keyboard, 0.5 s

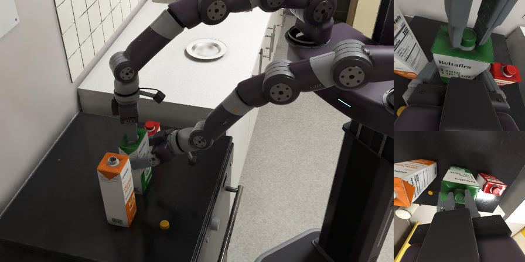R -195 882 1048, 0 100 1, -10 -1 99, 26. L -179 960 1044, -84 50 21, 25 1 97, 91. Camera 1092, -1 64 77, 100 1 0

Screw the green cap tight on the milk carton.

R> f1 w1 e56 j1 x10 L> x9
